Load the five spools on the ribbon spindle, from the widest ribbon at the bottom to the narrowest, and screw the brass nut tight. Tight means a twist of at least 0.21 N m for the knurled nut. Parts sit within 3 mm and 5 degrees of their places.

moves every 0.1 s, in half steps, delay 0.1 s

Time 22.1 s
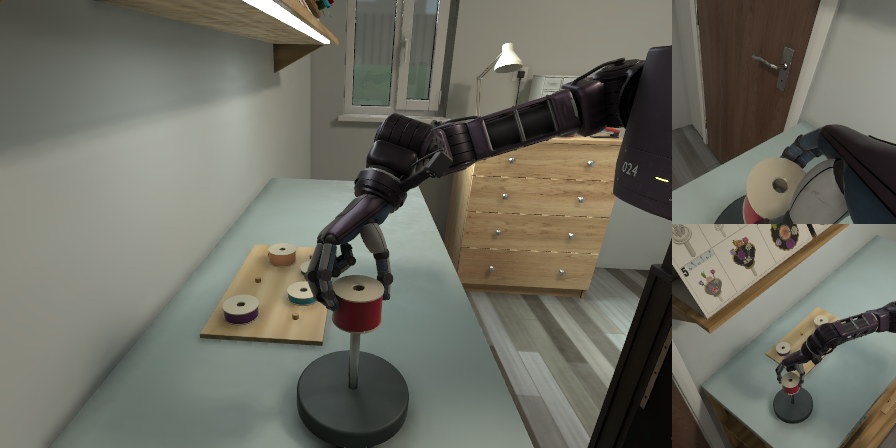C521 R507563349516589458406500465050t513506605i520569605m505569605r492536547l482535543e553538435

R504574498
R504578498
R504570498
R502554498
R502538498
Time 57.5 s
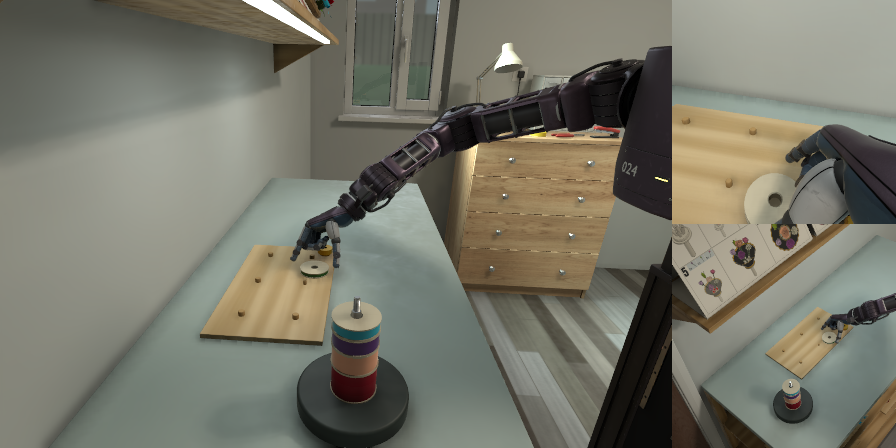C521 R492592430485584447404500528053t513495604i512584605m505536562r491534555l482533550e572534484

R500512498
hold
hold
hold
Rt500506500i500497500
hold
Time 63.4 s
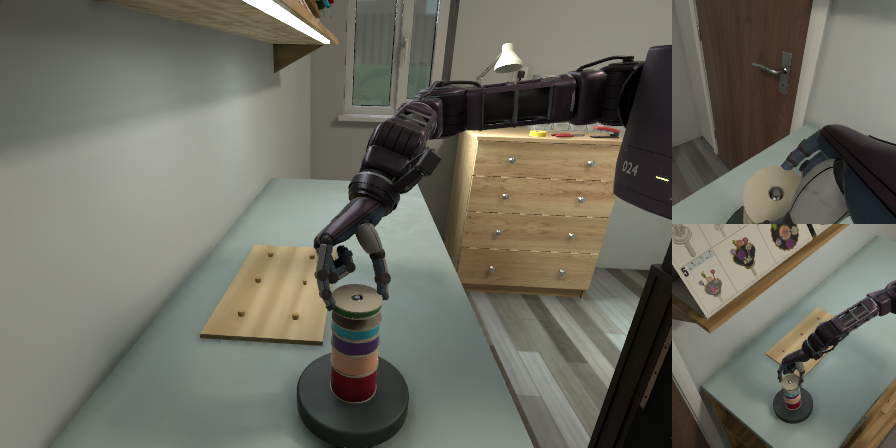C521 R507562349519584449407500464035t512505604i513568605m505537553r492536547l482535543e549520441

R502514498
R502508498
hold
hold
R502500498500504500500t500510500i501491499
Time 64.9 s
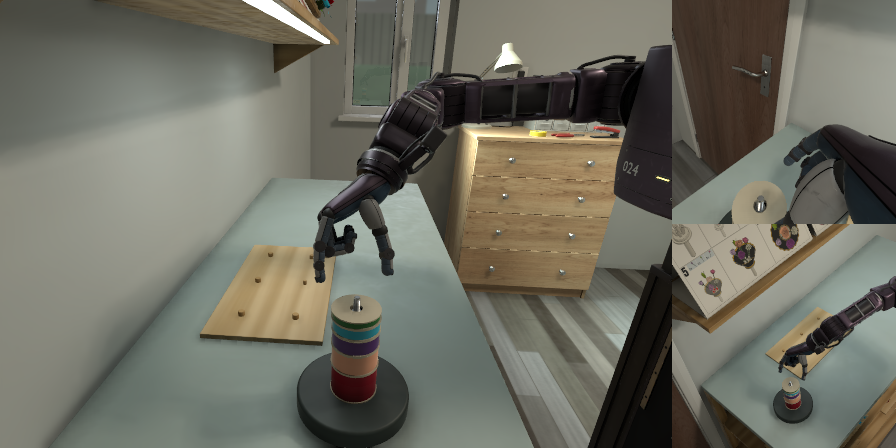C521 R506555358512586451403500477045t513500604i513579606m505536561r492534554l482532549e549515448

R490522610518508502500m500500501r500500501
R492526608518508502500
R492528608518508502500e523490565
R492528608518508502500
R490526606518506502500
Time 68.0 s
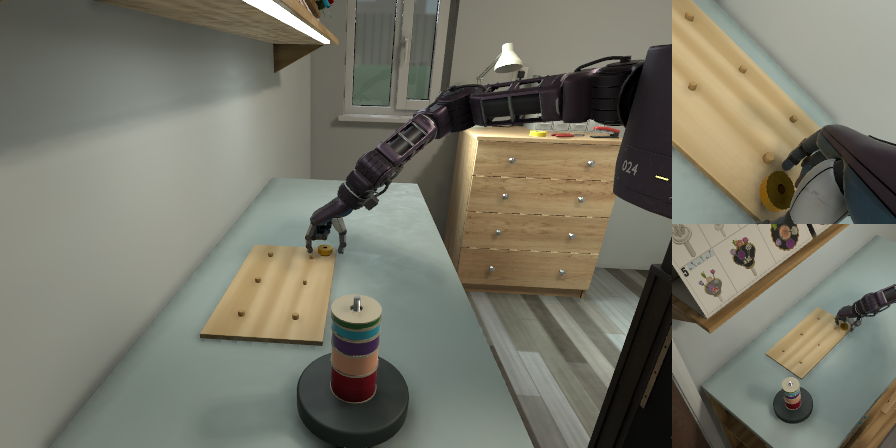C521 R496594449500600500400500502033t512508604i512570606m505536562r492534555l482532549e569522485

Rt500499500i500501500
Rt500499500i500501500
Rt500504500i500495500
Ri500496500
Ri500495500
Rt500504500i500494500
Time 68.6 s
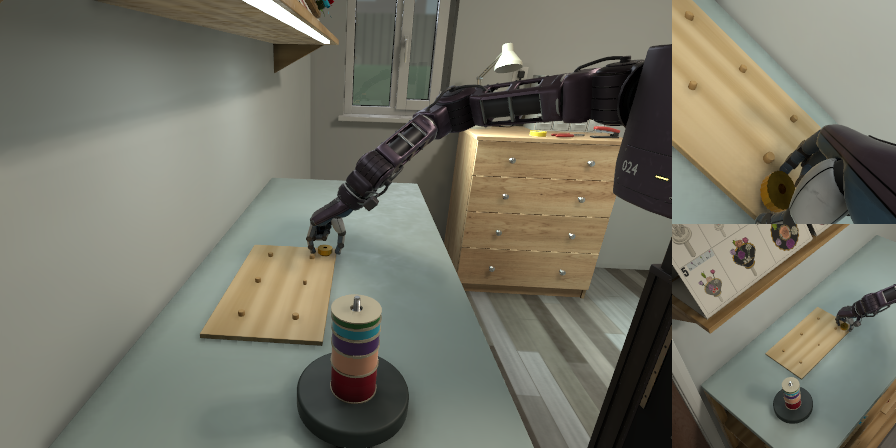C521 R496594449500600500400500502025t513514605i513565606m505536562r492534555l482532549e569522485

Rt500504500
Rt500504500i500494500
Rt500504500i500494500
Rt500504500i500496500
Rt500501500i500497499
Rt500506499i501491498
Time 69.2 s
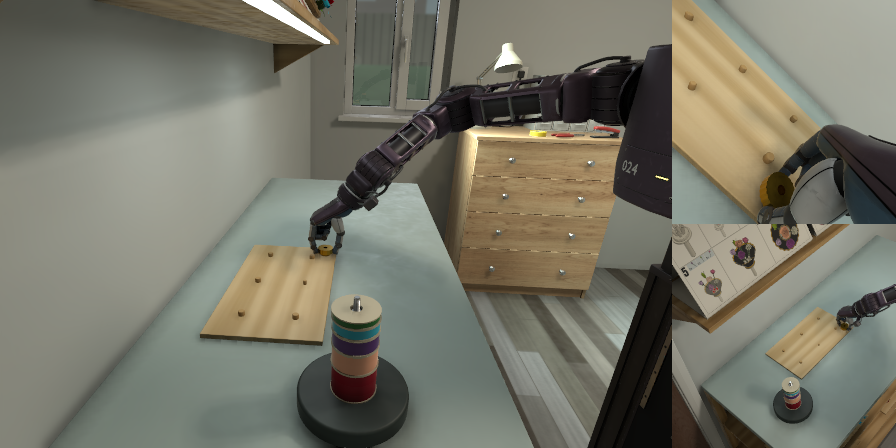C521 R496594449500600500400500502017t513518605i513559606m505536562r492534555l482532549e569522485

Rt501512497i502486496m500500497r500500498l500501498
Rt501516496i502484495l501500498
R502484496r500500497l501500498
R502460496i502484495m500500497l501500498
R502434482500498502500t501516496r500500498l500500498
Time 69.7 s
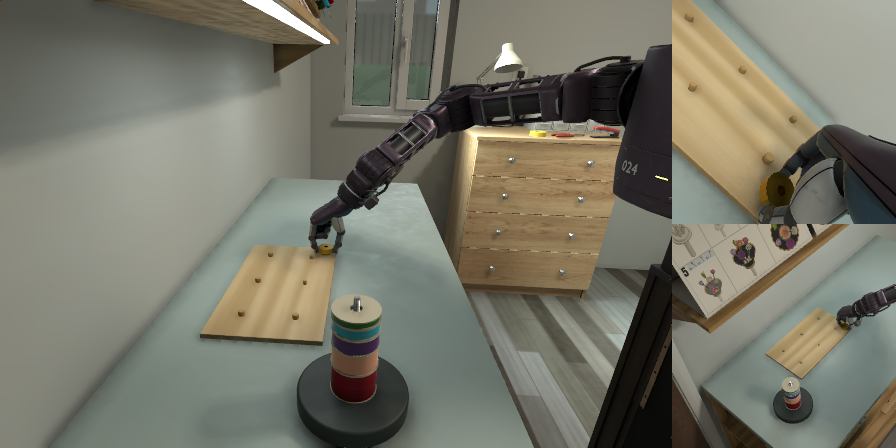C521 R496591449500600500400500502015t513519604i513557605m505536559r492534552l483533547e570520486

R507418458500492500500m500500497r500500498l500500498
R510420431502484500500
R513436407502476500500t501515496m500500497r500500498l500501498
R512454391500472500500
R513460387500472500500r500501498e463476458
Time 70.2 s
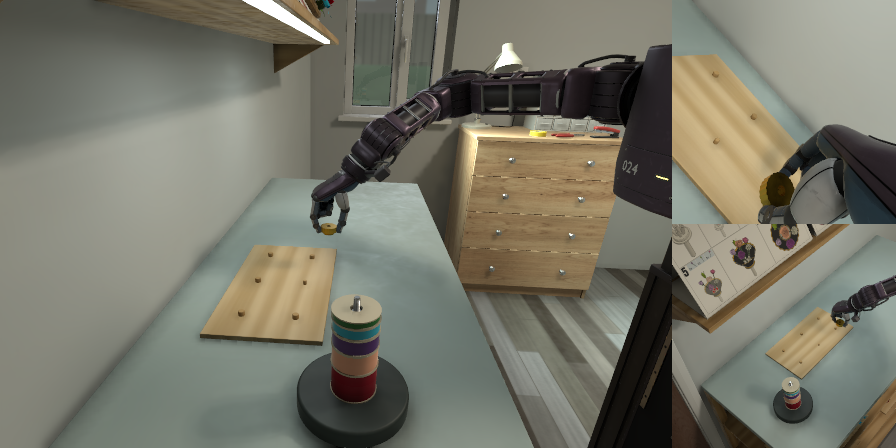C521 R498574431499600500401499487015t513519604i513557605m505536554r492534549l482534544e566513483

R515462385500472498500
R515460385500472500500t501516496i502485496m500501499l500501499
R515460385500472500500
R515462387500470500500r499501499
R515462385498470500500
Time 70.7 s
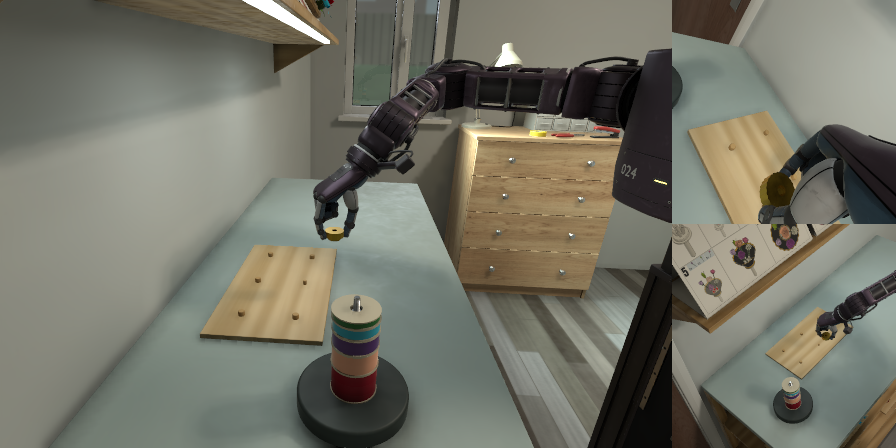C521 R501565403500600501407500463016t513519604i513557605m505537553r492535548l482535543e556508469

R515462387498472500500
R515462387500472500500
R515460387500472500500
R515464385500472500500
R515472383500472500500
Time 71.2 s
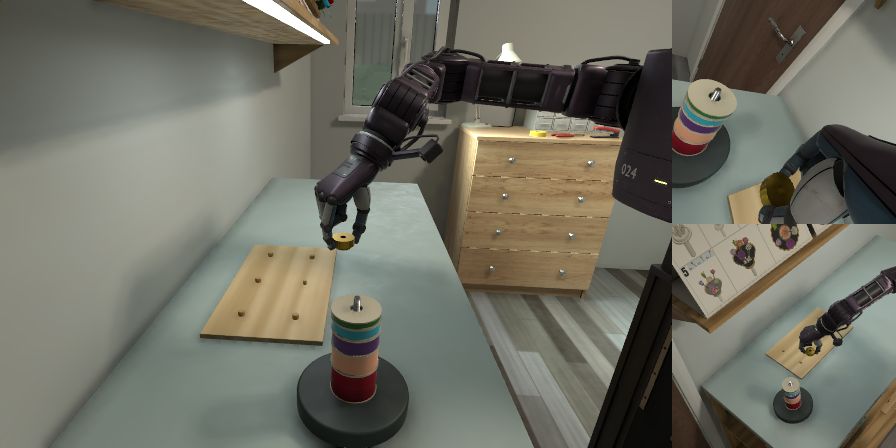C521 R504556375500600500419500441016t513519604i513557605m505537553r491535548l482535543e550504450

R515486385500472500500
R515498389500472502500
R513506405498476502500
R510510431498484502500
R506508460500490500500
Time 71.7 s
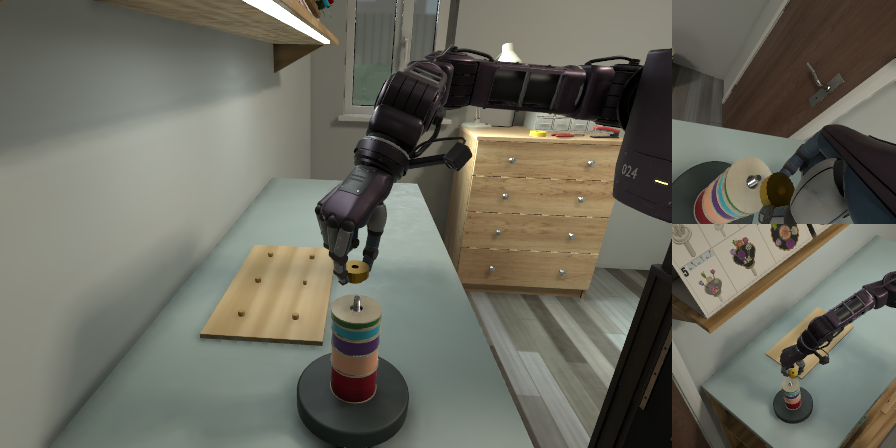C521 R507556350500600500433500426016t513519604i513557605m505537553r491535548l482535543e548506430

R504502484500496500500
R502498496
hold
hold
R502502498
R500504498
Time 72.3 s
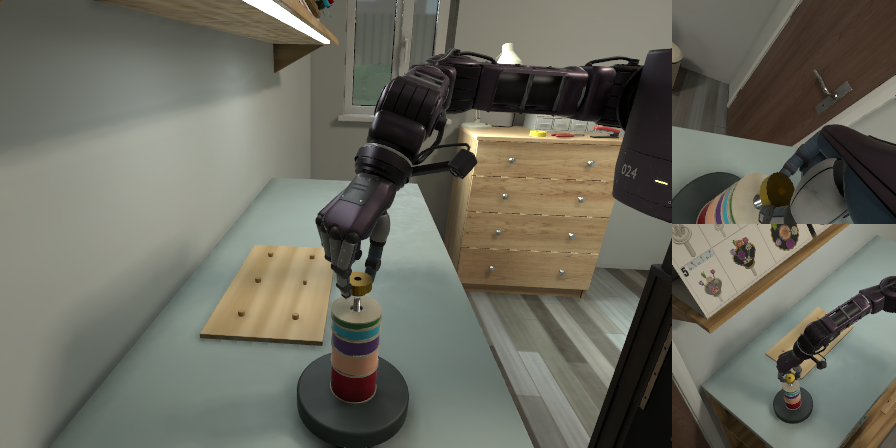C521 R507556348500600500435500424016t513519604i513557605m505537553r491535548l482535543e548507428

R500506500
R502508500
R502508500
R502508498
R502508498
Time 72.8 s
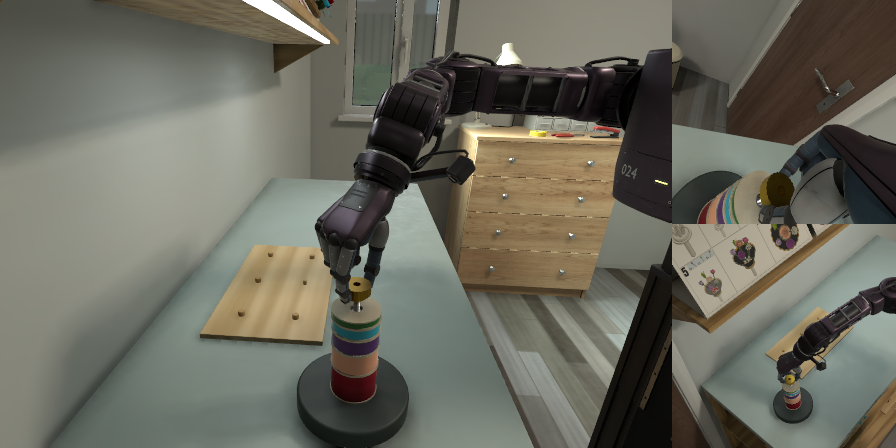C521 R507558348500600500435500424016t513519604i513557605m505537553r491535548l482535543e548508428

R502510498
R502512498
R500500498
R500492498
hold
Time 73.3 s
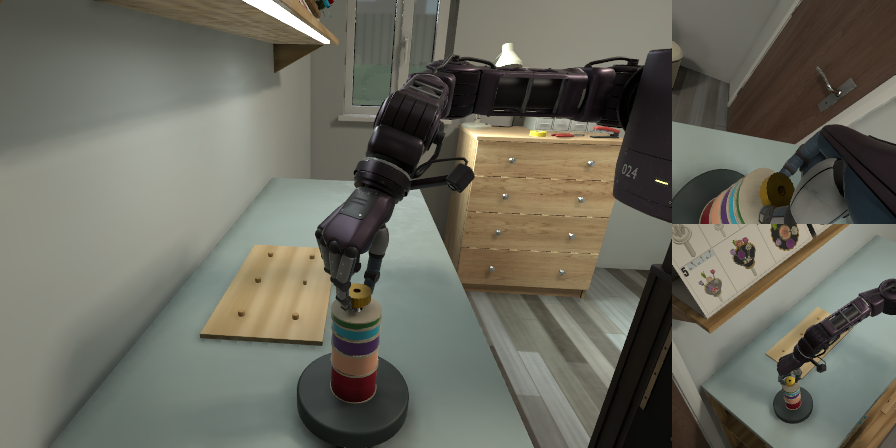C521 R507559348500600500435500424016t513518604i513556605m505537553r491535548l482535543e548508428

hold
hold
hold
R502494500
R502488500
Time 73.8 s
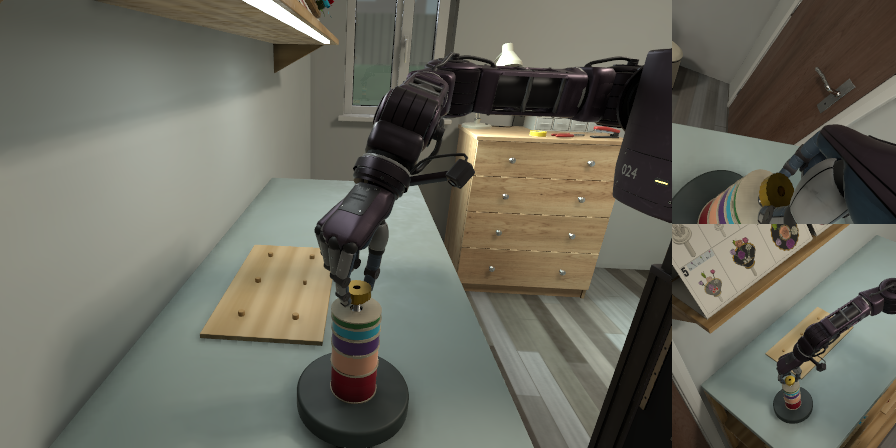C521 R507559348500600500435500424016t513518604i513556605m505537553r491535548l482535543e548508428

R502486498
R504488498
R504492498
hold
hold
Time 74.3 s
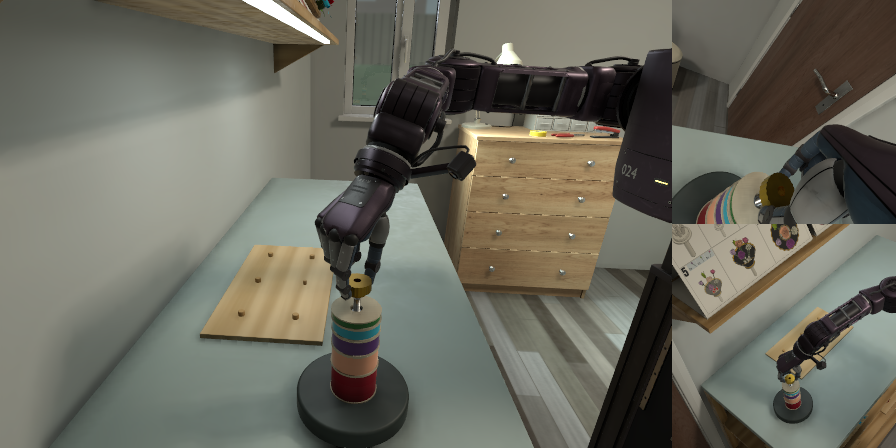C521 R507557348500600500435500424016t513518604i513557605m505537553r491535548l482535543e548507428

hold
R502500498
R502504498
R502508498
R502510498
R502510498
R502510498
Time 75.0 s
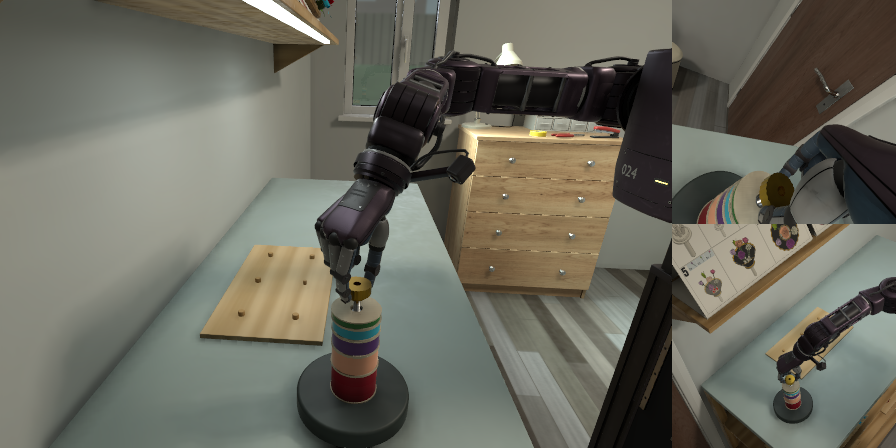C521 R507558348500600500435500424016t513518604i513557605m505537553r491535548l482535543e548508428

R502510498
R502512498
R502510500
hold
hold
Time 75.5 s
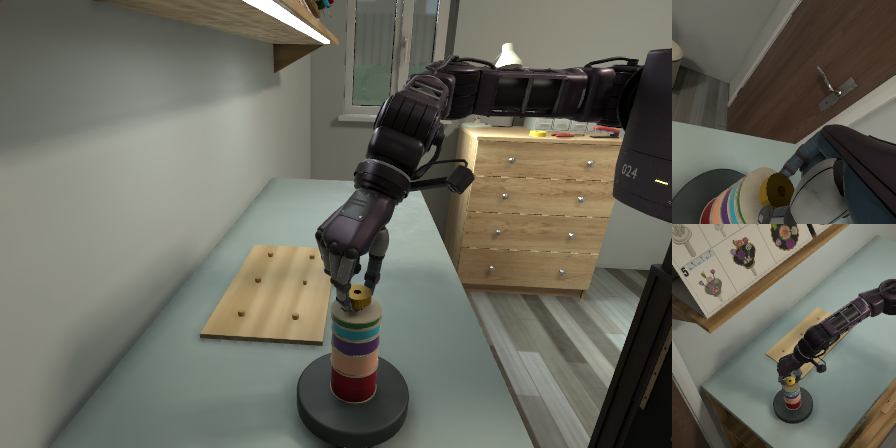C521 R507561348500600500435500424016t513518604i513556605m505537553r491535548l482535543e548509428

hold
Rt500508498i501492498
Rt500501500i500500501
Rt500498500i500502500
Rt500496500i500504500
Rt500490500i500512499m500500502r500500501l500500501
Rt500487500i500515499m500500505r500499504l501498502
R502498498t500492500i500511500m500499506r500499503l500499504
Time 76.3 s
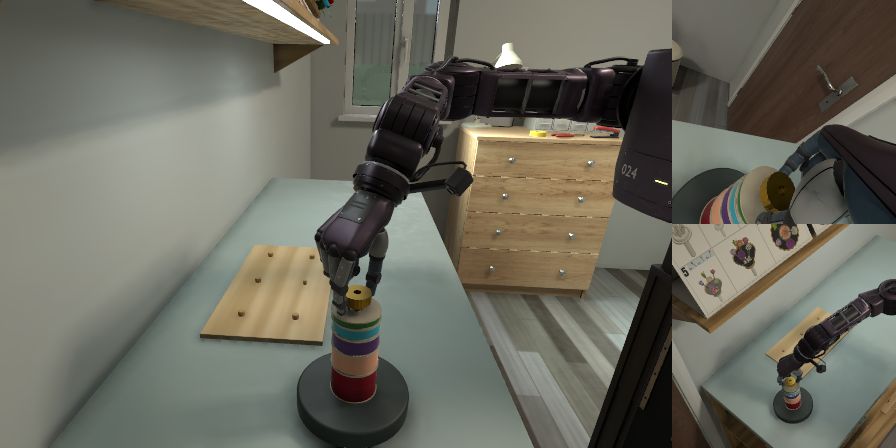C521 R507561348500600500435500424032t513509605i512568605m505537555r491535549l482534544e548509428

Rt500497500m500499506r500499505l500499503
Rm500500504
Rt500501500m500500503r500500504l500500501
R516498500i500499500r500500502l500500501
R538498502l500500501
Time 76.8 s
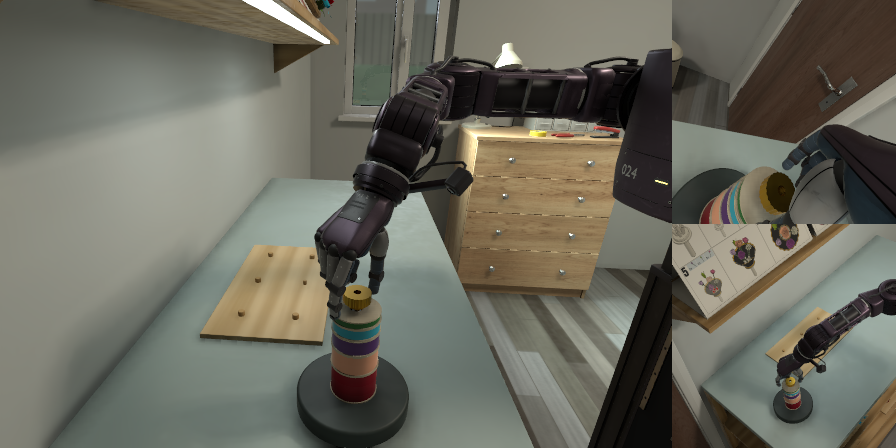C521 R508561348500600500435500424036t513506604i512573606m505536562r491534555l482533547e548509428

R551496508r500500501l500500501
R551498514l501500501
R529498513l501500501
R493500507500500500500l500500501
R472500503l500500501
